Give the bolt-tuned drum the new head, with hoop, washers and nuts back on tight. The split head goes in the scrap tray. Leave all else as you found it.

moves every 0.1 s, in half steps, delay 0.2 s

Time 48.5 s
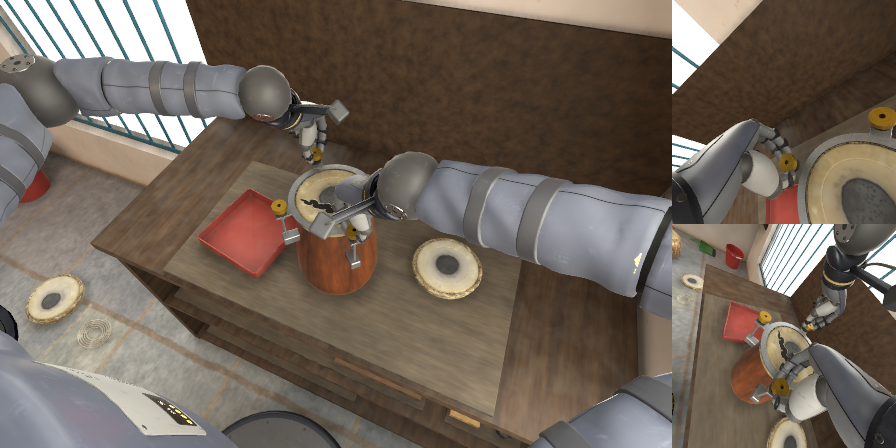C553 R505623341501600500450501586019t514529624i523564625m506563625r490542556l478542551e569548265 L487623388501600499474499403019t514471624i523436625m506437625r490458556l478459551e399569365

R496498497498426502500t504516495i499493498m500494498r500501500e507594521 L504498501500426500500
R498500498498414500500e490580541 L502500502500412500500e582504482
R498500498498398500500 L502500502500398502500e593484472
R496500497498390502500 L502500500499392504500e601464461
R496498497498390502500 L502500502500392502500e600464455
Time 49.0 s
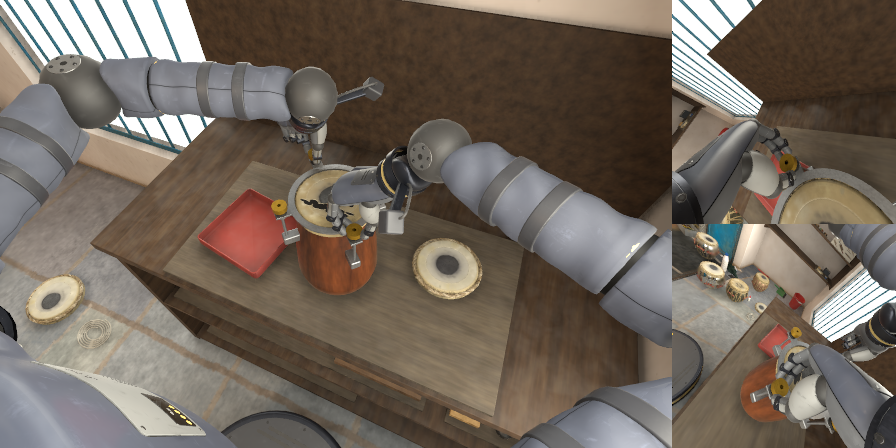C553 R505623341501600500407501537019t515529624i523564625m506562625r490543556l478542551e572570269 L487623388501600500540499408019t514471624i523436624m506437625r490457556l478458551e416569362

R496498497498402500500 L502498502500402500500
R496500497498420500500 L500496502500418500500
R496498497496452499500 L500498502500450502500e540514476
Rt500516495m500496498
R499498496498496498500
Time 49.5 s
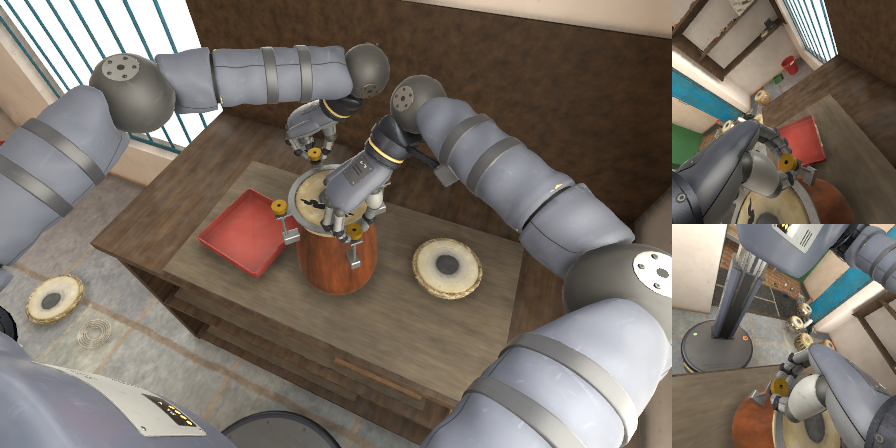C553 R505623341500600501413501451019t516529624i523564625m505562625r490543556l478542551e560575287 L487623388501600500596499473019t514470624i523435625m506437625r490457556l478458551e437566353

hold
Rt500512497i500494499m500497499 Lt504488497i499505499m500505498
R498498498498502500500t501504499i500498499m500499499 L500498502500502500500t501496499i500502499m500502499
R498498498498506500500t501499500i500501500m500501500 L500498502500506500500t500501500i500499500m500499500
R498500498498514500500t501498500i500503500m500502500 L498500502498514500500t500502500i500498500m500498500
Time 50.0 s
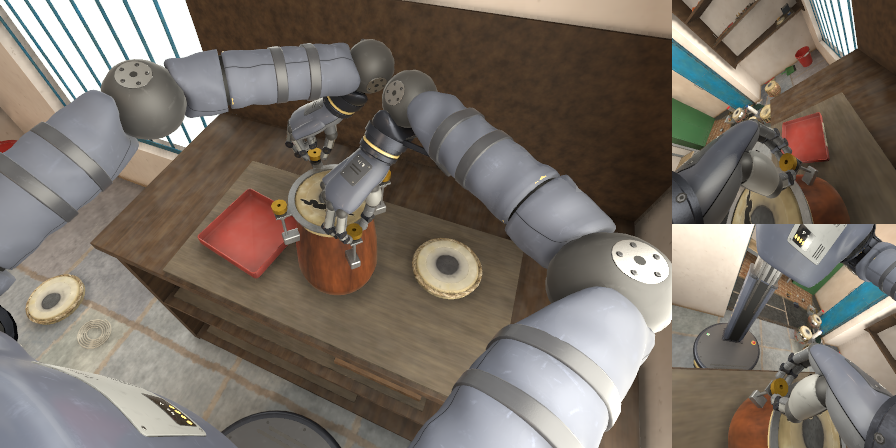C553 R505623341500600501417501444020t515529624i523564625m505562625r490543556l478542551e559575289 L487623388500600500598500481019t514470624i523435625m506437625r490457556l478458551e440566352

R500500498500524500500 L498498502498524500500
R500500498500542500500i500501500e525494471 L500498502500540500500
R500500498500560500500 L500500500500558500500i500502500
R500500498500582498500 L500498498500582500500e442466523
R500500498500598500500 L500498498500600500500m500501500
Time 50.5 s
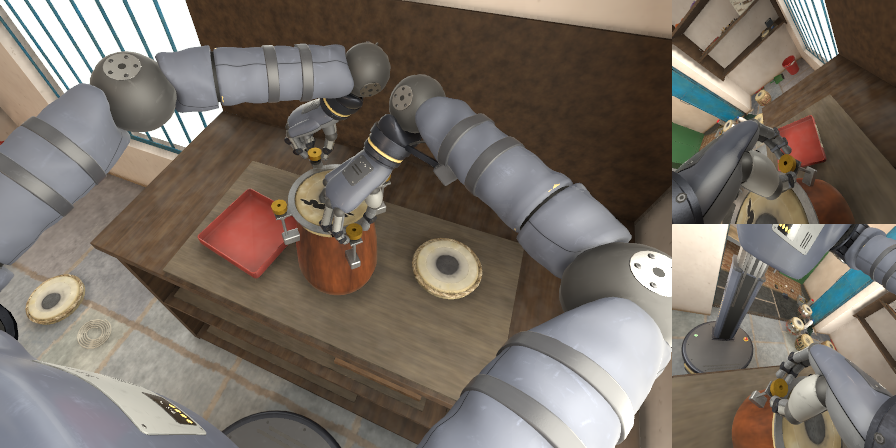C553 R505623341500600500408500460025t516525624i523567625m505564625r490543556l478542551e562575285 L487623389501600500593499463025t513473624i523433625m506434625r490457556l478458551e436564354

R500498500500606500500e539476429 L498498498500606500500
R500498500500604500500e530452436 L498500498500602500500
R498498500502592500500 L498500500500592500500
R498500500502580500500e509450467 L498500500500580500500t500498500
R500500500500576502500 L500500500500574500500
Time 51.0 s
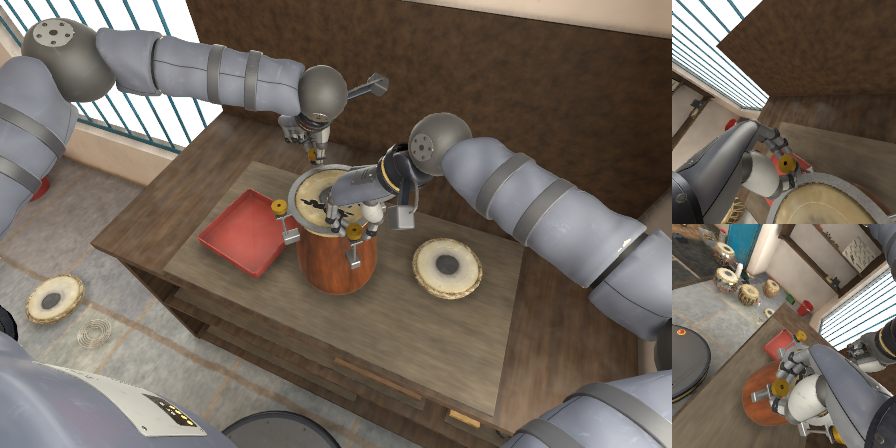C553 R505623341501600499410501544025t516526624i523566625m505565625r490543556l478542551e572569268 L487623388500600500532500405024t514473624i523435625m506434625r490457556l478458551e416556360

R502500498500574502500e499476494 L500500500500572500500e436498506
R500500498500574500500e497500506 L500500502500572500500t499498499
R500500500500574500500m500498499 L500500502500572500500
R500500502500578500500 L500500502498576500500
R500500502500582500500m500497499 L500500500498580500500e449508500
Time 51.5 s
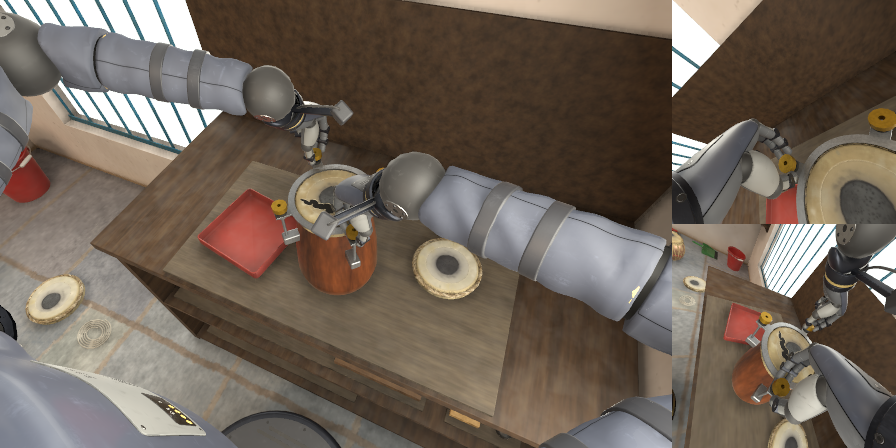C553 R505623340500600499460501592026t516526624i523566625m505566625r490543556l478542551e573561264 L487623388499600500463500407023t515473624i523435625m506434625r490457556l478458551e399556363

R500500500500584500500 L500500502500582498500
R500500500500580500500m500496499 L500498502500578498500t499498500
R500500500500576500500e456488564 L500500502500574500500
R500500500498574500500m500497499 L502500502500574500500t499498500e501558508
R498500500498578500500 L502500500500580500500e511582508
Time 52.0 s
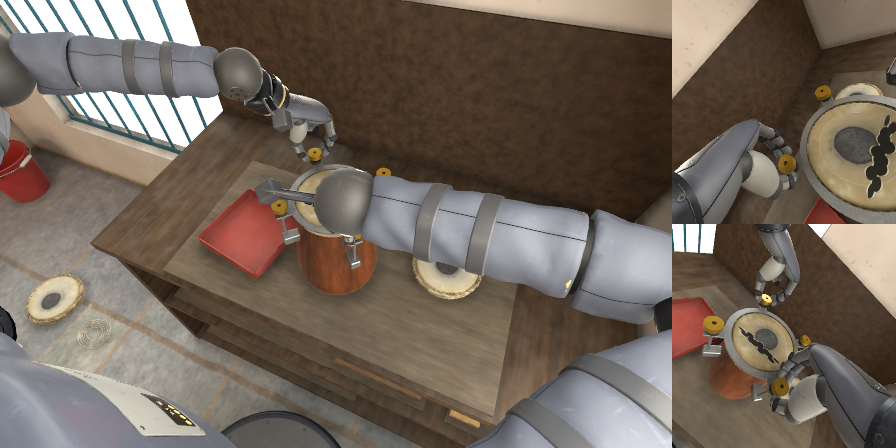C553 R505623340499600500531500595025t516526624i523566625m505565625r490543556l478542551e567561276 L487623388499600500411500454023t514473624i523435625m506434625r490457556l478458551e388560363

R498500498498584500500e444496564 L500500500500584500500t499497499e532592505
R498502498498590500500e432466560 L498502500498592500500
R498500500498598500500e417430554 L500502500498598500500
R500500500498596500500e420440544 L500500498500598500500
R498498498500588500500e442474534 L501500496500588500500
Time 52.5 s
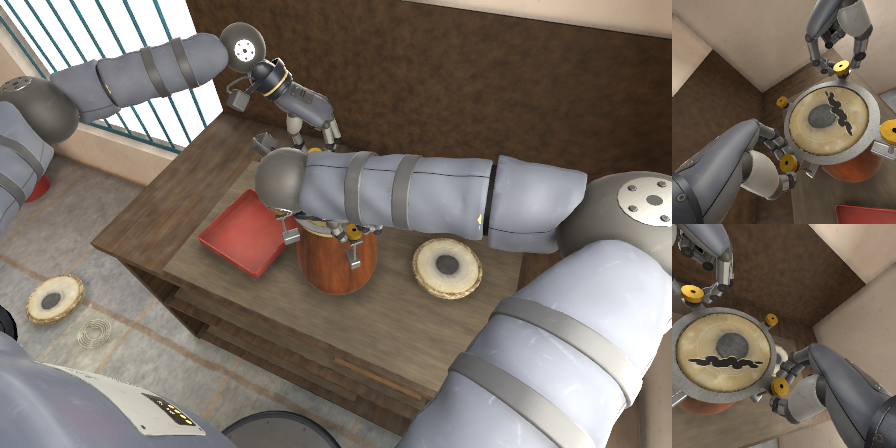C553 R505623341499600500587501549025t516526624i523567625m506564625r490543556l478542551e553556292 L487623389500600500403500526023t514472624i523434625m506435625r490457556l478458551e393578365

R498498498500560500500e464490521 L500498498502560500500i500502500
R498500500500528500500 L502498498502528500500
L500498498
hold
Rt499500500i500501500m500499500r500499502l500499502 Lt501499500r500501502l500501502
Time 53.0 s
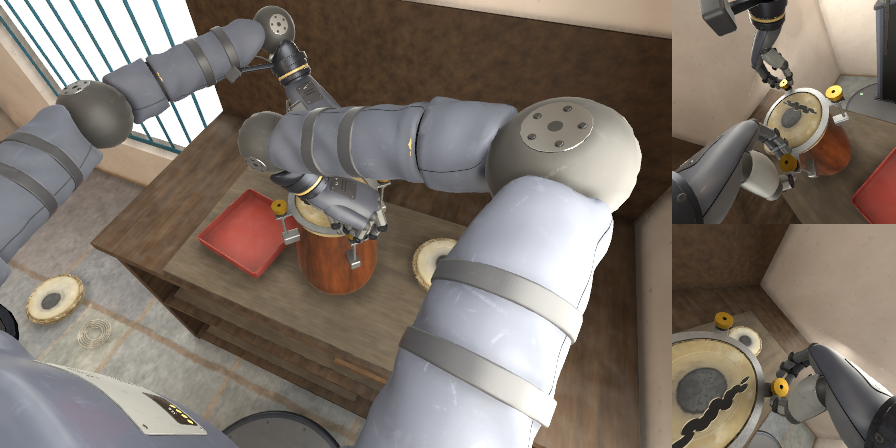C553 R505623341500600500599500488024t516526624i523566625m506564624r490543556l478542551e540548299 L487623389500600500437500578023t514473624i523435625m506434625r490457556l478458551e413579363

R500500500500496502500t499505500m501501500r500497510l501497509 L500500500500498502500t502500500i500505500m500505500r500503510l501503509
R500500498500494502500 L500500500500496502500t502501500i500504500
R500500498500490500500m501501500 L500500500500490500500i500499500m500505500
R500500500500482500500t500502499i500499500m500499500 L498500500500482500500t501494499i500501499m500500499
R500500502500466500500t500506498i500497499m500497499r500500499l500500499 L498500502500466500500t501486497i499504498m500503498r500500498l500499498
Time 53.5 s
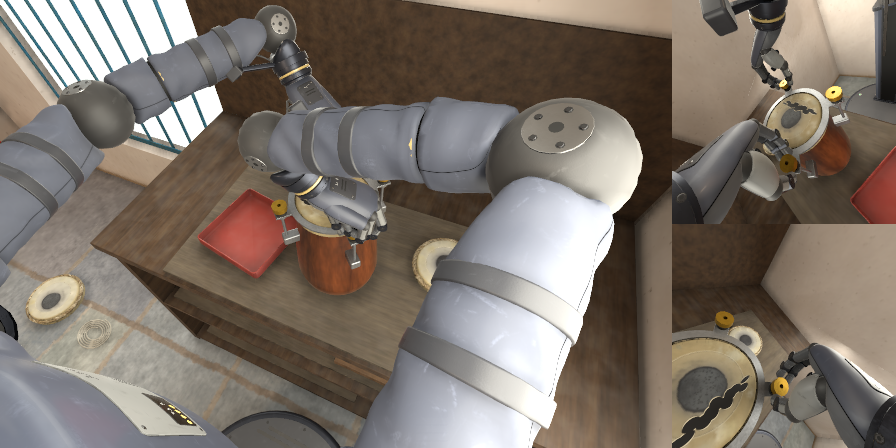C553 R505623340499600500600501490023t516528624i523568625m506565625r490540564l479539558e540548299 L488623388500600500437500577023t514475624i524437626m506437626r490460564l479461558e413578363

R500500500500450500500t500507498i500496499r500500497l501500497 L498500502500448500500t502481495i499508497m500506496r500500497l501500497
R500498500500430500500e529482470 L500500500500428500500t502486497i499507498l501500497
R500498500500412500500t500508498m500496499r500500497l501501497 L500500500502412500500t501490498i499505499m499506498r500500497l501499498
R500498500502406500500t500511497i499495499m500495499r500500497 L500498500500406500500r500500497l501500498
R500498500502410500500l500500498e555496444 L500500500500410498500t501489497i499506499l500500498
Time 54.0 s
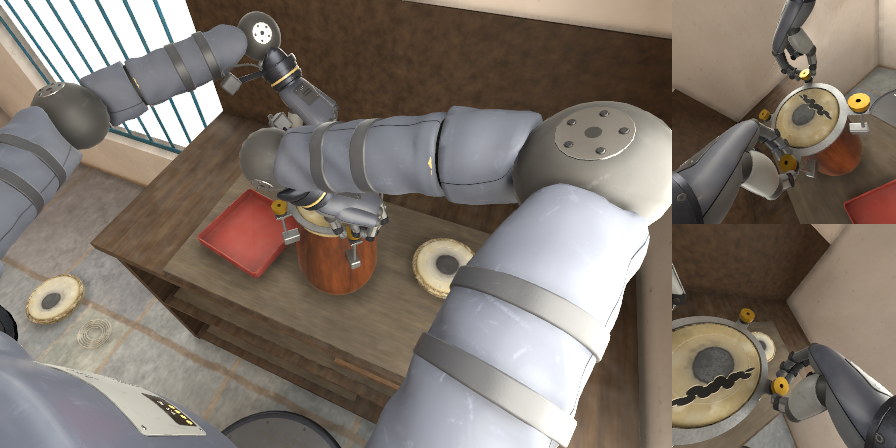C553 R505623340499600500596501528021t516530624i524567625m506565625r490540563l479539557e545546295 L487623388499600500412499548020t514472624i524437625m507436625r490460563l479461557e400580365

R500498502500414500500i499494499m500494498r500501497l500500498 L500500500500414498500t502486496i499507498m500508497r500500497l500500498
R498500502500418500500t501511497l500500498 L500500500500416498500t502487496m500507497l500500498
R498500500500420500500r500501497l500501498e550510437 L500500500498418500500t502486496r500499497l500499498
R498498500500418500500t502512497l500501498 L500500500498418500500t502484496i499507498m500508497l500499498e512484500
R498498500500416502500m500494498r500501498e540508437 L500500500500414500500
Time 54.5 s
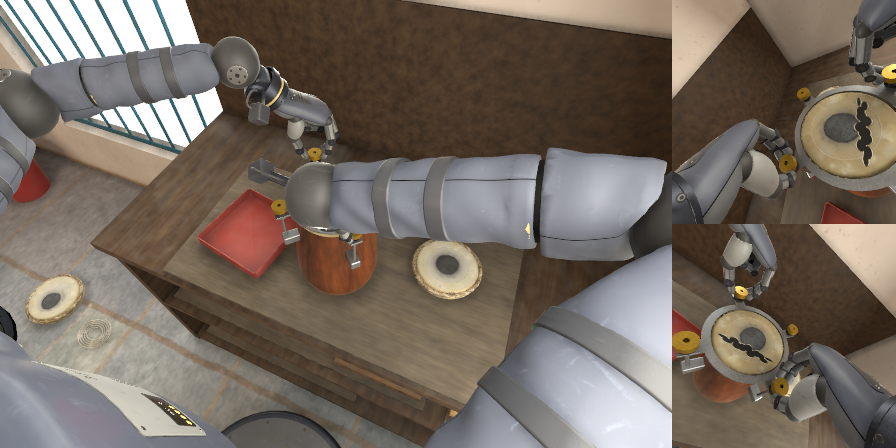C553 R505623340500600499546501589020t515530624i523566625m506564625r490541559l479540554e559546280 L487623388499600500405500470020t514472624i524437625m506436625r490460559l479460554e386573364

R498500500500414502500t501513497l500501499e528494450 L500498500500412500500r500499499l500499499e542490502
R496500499500418500500t501514496i499494498m500493497r500501499l500501499 L500500500500418500500
R496500499500428500500t502515495i499493498m500492497r500501499 L500500502500428500500
R496500499500434502500 L500500502500434500500t504484495m499509496r499499499
R496498499500436502500r500501499e517538493 L500500500500434500500e557494497
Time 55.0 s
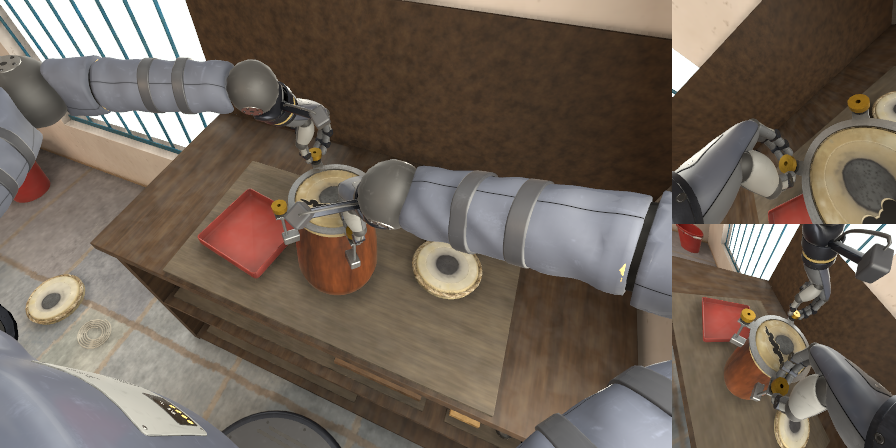C553 R505622340501600499472501596020t515530624i524566625m506564625r490542557l478541552e568546267 L487623388500600500451500413020t513472624i524438625m507436625r490458557l478459551e393570365

R496498499502434502500e522574499 L500500500500432502500
R496498499500430500500e521594507 L500500500498430502500
R496498499500426500500e509598522 L500500500498426502500
R496500497498412500500e494594540 L498500500498412500500e584504482
R496500497498398500500 L498500498498398502500e595480472
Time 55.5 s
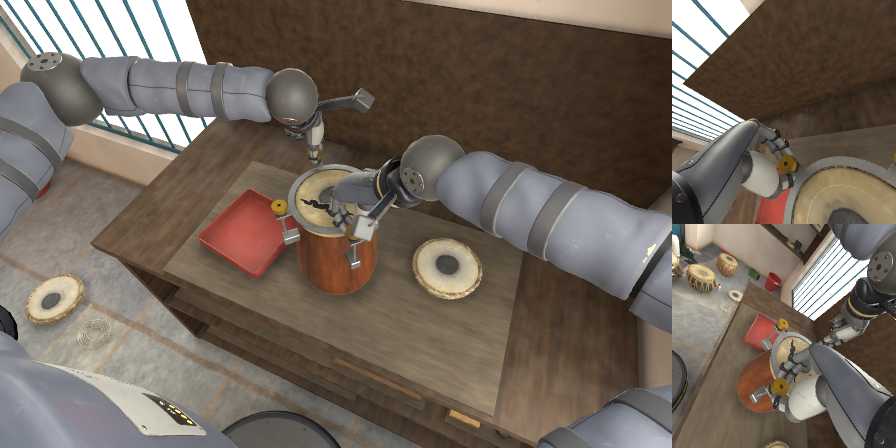C553 R505622341501600500423501563020t516530624i524565625m506564625r490543556l478542551e572559265 L487623388500600500510500401020t513472624i524438625m506437625r490458556l478459551e408569364

R496500497498390500500 L500500498498392502500e603458461
R496498497500392500500 L500500498500392502500e600466455
R496498497500402500500 L500498498500402500500
R496498497498418500500 L500498498498418500500e564514465
R497498495498452500500 L500498498498452500500t505484496r500499500
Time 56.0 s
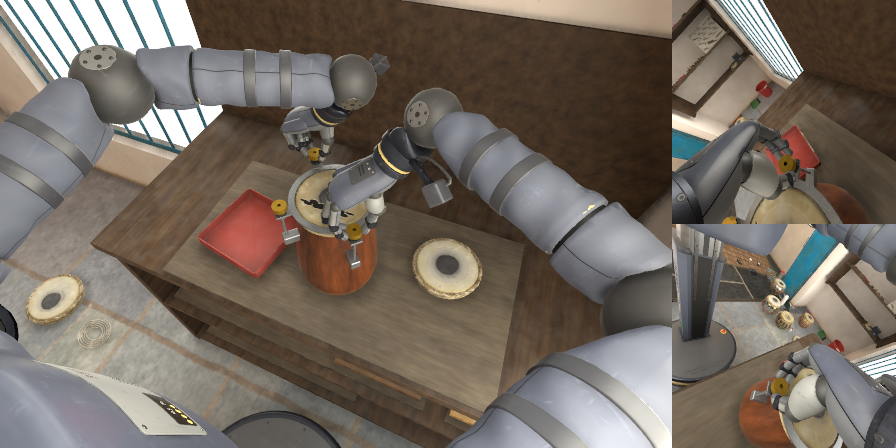C553 R505622341501600500401501489020t516530624i524565625m506563625r490543556l478542551e565574281 L487623389500600500578500437019t513472624i524438625m506436625r490458556l478459551e431564356

R499498496498482498500 L500498498498482500500
hold
hold
R499498496498502498500t500513497i499496499m500496498 L500500498498502500500t503488497i499505499m500507498
R499498496498506500500t500504499i500499499m500499499 L500500498498506500500t501496499i500502499m500502499
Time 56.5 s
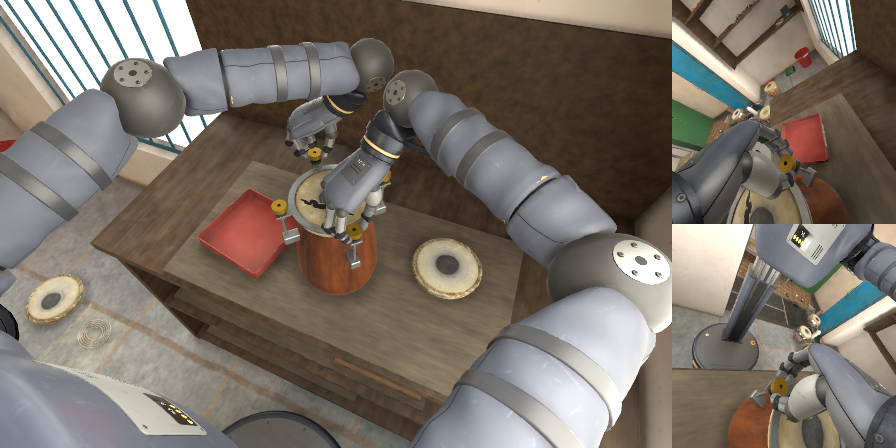C553 R505622341500600501417500445020t517529624i524565625m506563624r490543556l478542551e559575289 L487623389500600501598500480019t513471624i524438625m506436625r490457556l478459551e440566352

R499498496500514500500t500499500i500501500m500501500 L500500498498514500500t500501500i500499500m500499500e491502507
R499500496500524498500t500499500i500502500m500502500 L500500498498524500500t500502500i500498500m500498500
R500500498498542498500 L500500498498540500500t500502500m500498500e467496517
R500500498498560500500i500501500 L500500498498558500500
R500500498500582500500i500499500e544494438 L498500498500582500500
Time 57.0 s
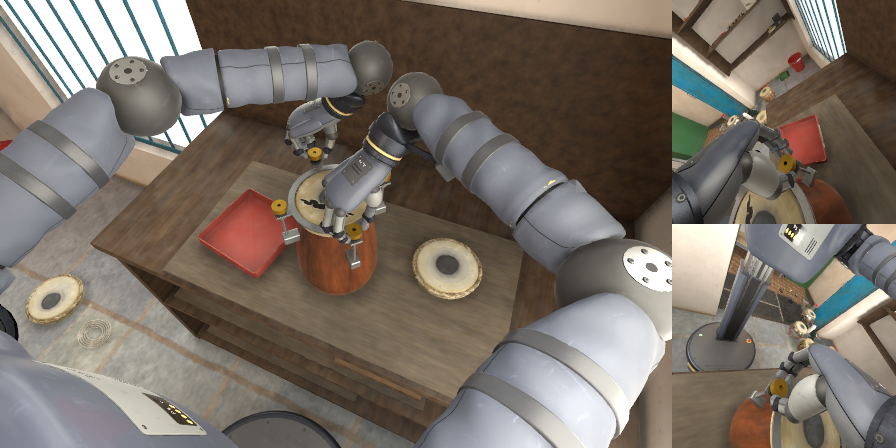C553 R504622341500600501412500453024t516526624i523566625m506564625r490543556l478542551e561575287 L487623389500600500596500471023t513473624i524436625m506435625r490457556l478459551e438565353

R500500498500598498500t501501499i500499500 L498498498500600500500
R498498498500606500500t502502499e542470423 L499498496500606500500t500499500
R498500498502604500500t501501500 L499498496498602500500i500498500r500500503l500501503e412478523
R500500500502594500500m500499500e520448448 L498500498498592500500t501500500r500502506
R500498500502582500500 L498500500500580498500t501500500
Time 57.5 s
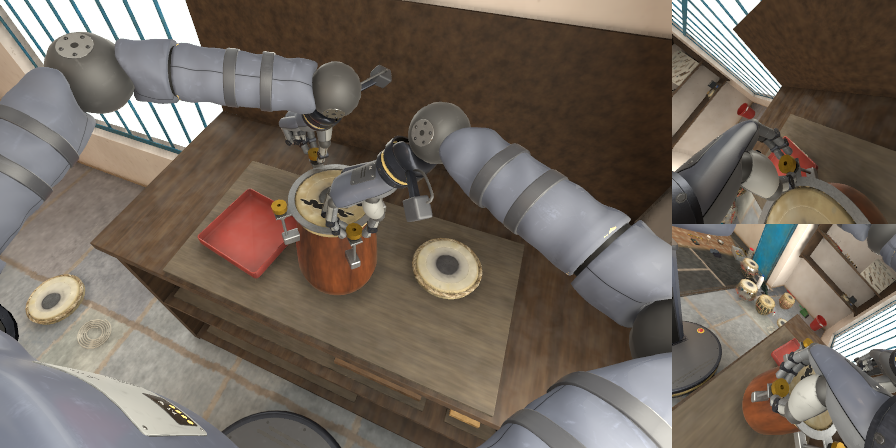C553 R505623341501600499402501517024t516527624i523566625m506566625r490543556l478542551e571572271 L487623389500600500557500418025t514474624i524435625m506433625r490457556l478459551e420560360

R500500500500574500500m500499500 L500502500500574498500r500502503l500500502
R498500500498574500500e498480498 L500500500500572500500e436498506
R498500500500576500500e499500506 L500500500500574500500
R502500500500578500500m500498499 L500498500500576500500r500500502l501500502
R502500500500582500500m500497499 L500500500498580500500
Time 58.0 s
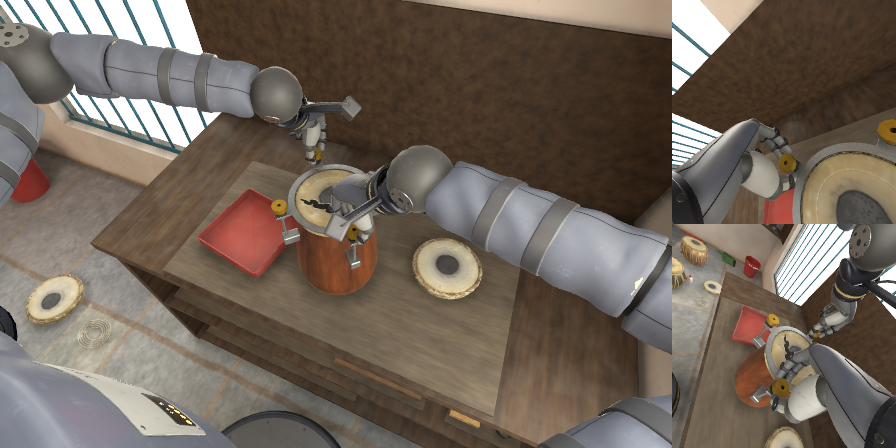C553 R504623340501600499449501586024t517527624i523566625m506566625r490543556l478542551e573562264 L487623388500600500475500403026t514474624i524433625m506433625r490459562l478459555e401558363

R500498502500586500500 L500500502498584500500r500500502
R498500502502584500500m500497499 L498500502500584498500l500501501e464518500
R500500500500580500500 L500500500500580498500r500500501
R500500498500578500500e458490564 L500500500500576500500r500500501l500501501
R500500498500578500500m499497499 L502498500500578500500e501554504
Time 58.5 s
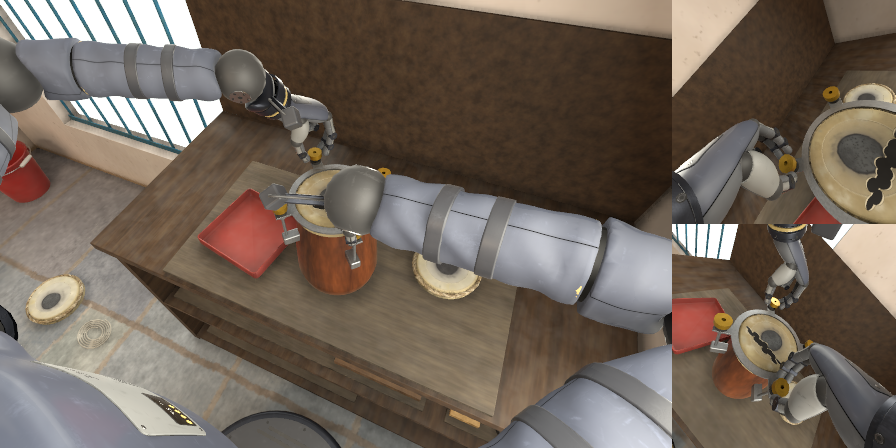C553 R505623341500600500520501598024t517527624i523566625m507566625r490543556l478542551e568562274 L487623388499600499416499445026t515474624i524433625m506433625r490460564l478460557e388562364

R500500500498582500500 L500498500500582500500l501500501
R498500500498586500500t500500499m500497499e440482564 L498502500500586500500e540586504
R498502500498592500500e426446560 L500502500500594500500
R498502498498598500500e415424552 L498506500500600500500l500500501
R498498498498594500500e429452542 L500498498502596498500
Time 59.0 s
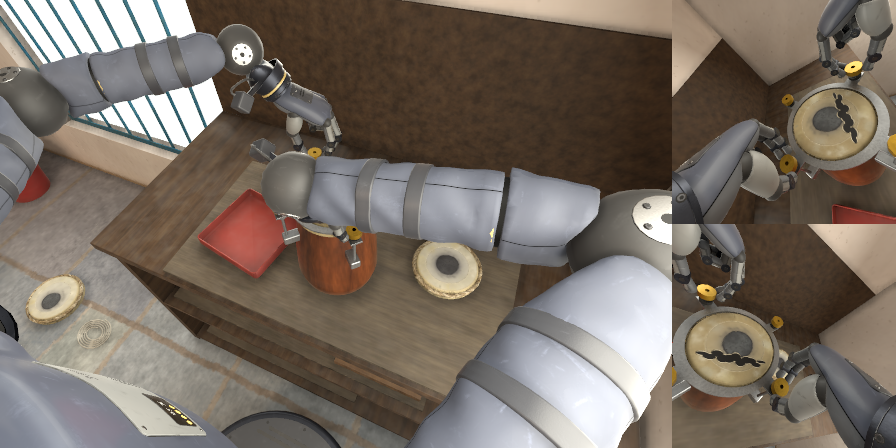C553 R505622341499600500581500559024t517527624i523566625m506565625r490543556l478542551e556560290 L487622388499600500401499515026t515474624i524433625m506433625r490460565l479461559e391576365

R500498498500582500500t500501500e445470528 L501498496502582498500
R500500498500552502500e465478515 L500498498500550500500r500500501
hold
hold
L498498500502500500500
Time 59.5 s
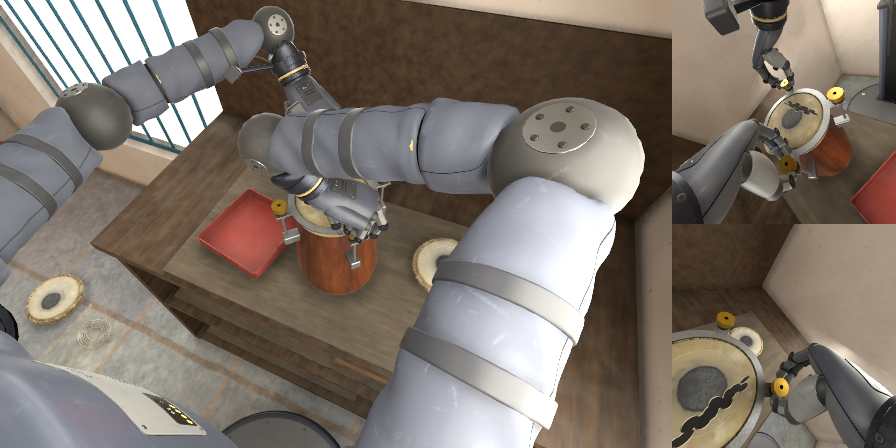C553 R505623340500600500599500489024t516527624i523566625m507564624r490543556l478542551e540548299 L487623388500600500437500578026t515474624i524433625m506433625r490460566l478461559e412579363

Rt499501501i500501501m500500501r500497510l501497509 Lt500497500i500503500m500503500
R498500500500498500500t499503501m500501501 L500500500500498500500t500496500i500505500m500505500
R498500500500494500500i500501500 L500500500500494500500t500501500i500505500m500505500
R500500500500486500500t499502500i500498500m500499500 L500500500500486500500t500501500i500505500m501500500
R500500500500478500500t500505499i500495499m500496499r500501500l500501499 L500500500500478500500t500497500i500501500m500502499
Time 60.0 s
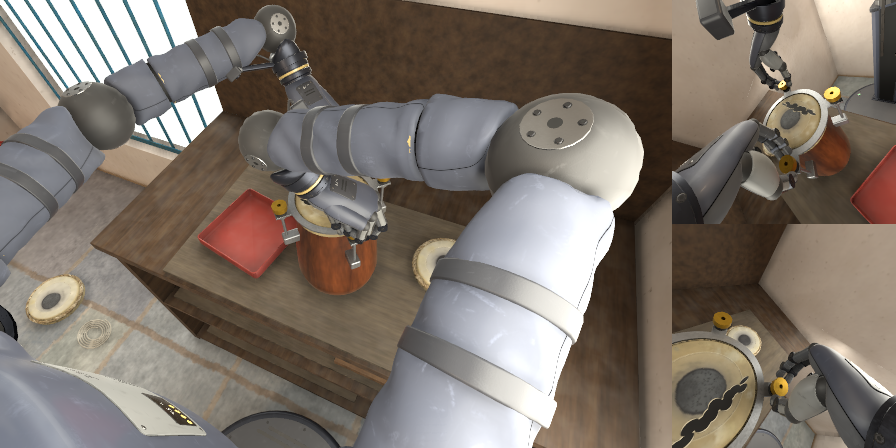C553 R505622340499600500599501488024t516527624i524567626m507565625r490541561l479539555e540547299 L487623388500600500438500579024t515473624i524434625m506435625r490460566l478461560e413579363

R500500500500462500500t500509498i499494499m500494498r500500497l501500497 L500500502500462500500t501489498i499504499m500505498r500500498l500500499
R500500500500444500500t500510497i499494498l501500497 L498500502500444500500t502486497i499505498m499507497r500500497l501500497
R500500500500422500500t500511496m499494497r500500497l501501497e536484465 L498500502500422500500i499506498
R500500500500406500500m499494498r500500497l501500497 L500500500500406500500t501486496i498508497m500508497r500500497l501499497
R500498500500404500500r500500497l501500498 L500500500500404500500t502485496i498509497m500508497r500500497l501500498
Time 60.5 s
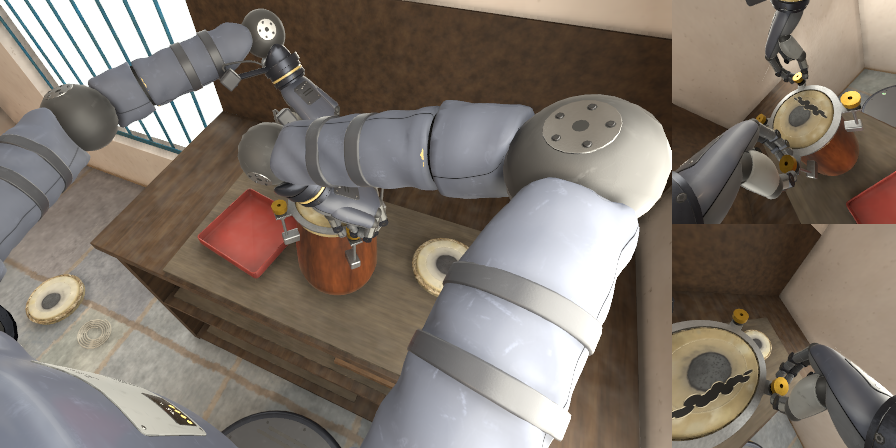C553 R505623340499600500599501517021t516529625i523565625m507565625r490540563l479539557e543546296 L487622388499600500418500558020t515472624i524437626m506436625r490460565l478461558e403581364

R500498500502410500500t499511497r500500497l500500498e555498442 L500500500500410500500m500509497l500500498
R500498500502416500500t499510498r500500497l500500498 L500500500500414500500t502484496r500500497l500500498
R498498500500416500500l500500498 L498500500500414498500t502484495l500500498
R498498500500416500500r500501498l500501498e550512435 L498500500500414498500
R498498500500416500500 L498500500500414500500r500499497l500499498
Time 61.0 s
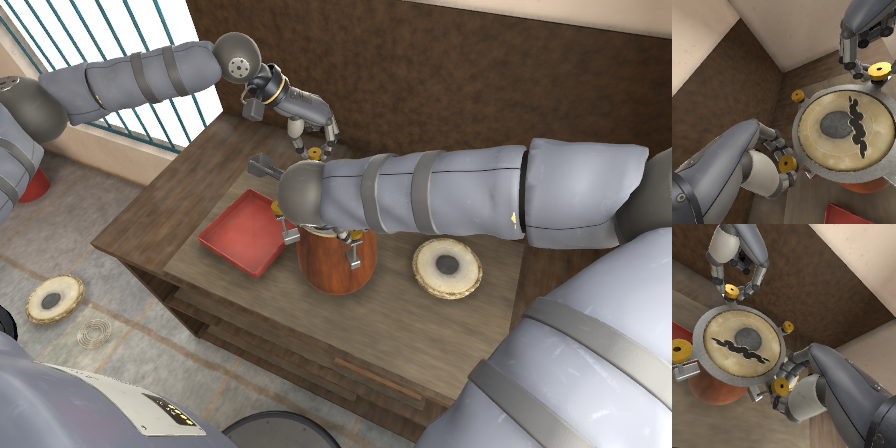C553 R505623340500600500554500584020t516529624i523565625m506564625r490540559l479539554e557544282 L487623388499600500402499479019t514471624i524438625m506437625r490460561l479460555e387576364

R498500500500414500500e535506443 L500500500500414500500
R498500500500414502500t500511497r499501499l500501499e521494453 L500500500500414500500
R498498498500424502500 L498500500500422500500
R498498500500432500500t500512496i500495499m501493497r499501499l500501499 L498498500500432500500r500499499l500499499
R498498500502436500500t500514496i499494499m501492497r500502499e516530490 L498498500498436502500
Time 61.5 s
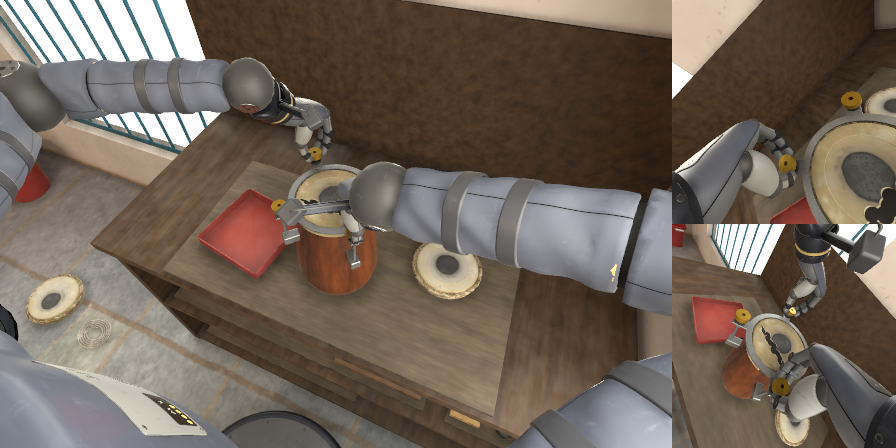C553 R505623340500600499479501598020t516529624i523565625m505564625r490541557l479541552e567546267 L487623388500600500445500417019t514471624i524438625m506437625r490459557l478459552e392571365

R496498499502434500500t500512496i499495499m500493497e525568496 L498498500498434502500
R496496499500432500500t499511497i499497499m500494498e523594506 L498498498500432500500r499498499
R498496500500430500500t500512497i500496499e514596514 L498498498500430500500
R498496500500420500500t500511497i500497499e502592527 L498498500500422500500
R498496498500404500500t500513496i500496499 L500498498500406500500e588482477
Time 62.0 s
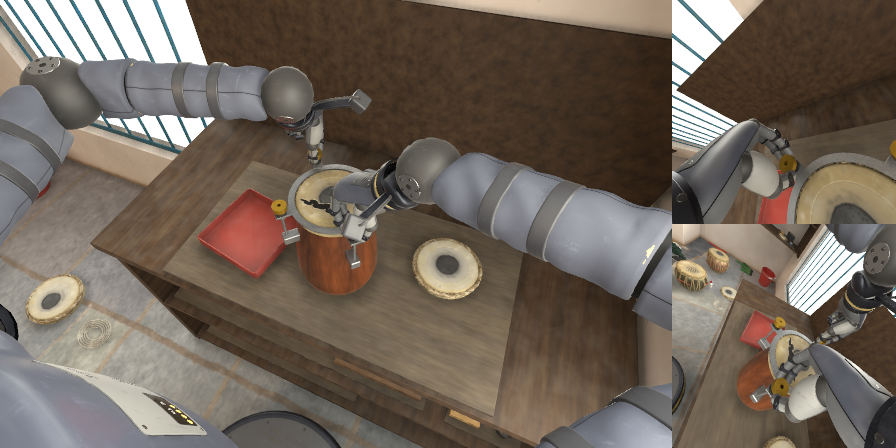C553 R505622341501600499427501569020t516529624i523564625m506564625r490543556l478542551e572558265 L487622388500600500504500400019t514471624i524438625m506437625r490458556l478458551e406570364

R498496498500394500500t500514496i499495499m500493497 L501498496500396502500e598458466
R496494497500390500500t500512496 L498496498500392502500e595450458
R496494497500396500500t500511497i499496499m500494497 L498494498500398500500e588462455
R496494497500408500500t500512496m499493497 L500492498500410498500
R496494497500436500500t500515495i499495498 L500494498500438498500
